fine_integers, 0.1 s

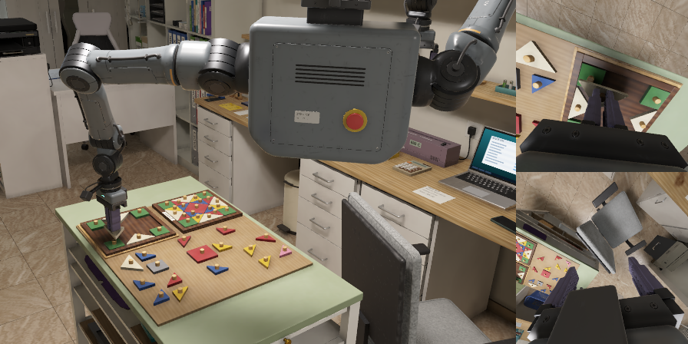R 496 -219 531, 0 0 -100, 0 -100 0, 94. L 224 627 70, 0 0 -100, 59 81 0, 11. Base. Camera -1138 -34 866, 91 15 -39, 17 -99 2
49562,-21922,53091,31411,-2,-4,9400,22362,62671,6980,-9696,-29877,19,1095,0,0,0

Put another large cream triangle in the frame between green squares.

49557,-21918,53085,31413,-2,-8,9400,23590,65997,6880,-9689,-29874,-47,31,-7,-2,0
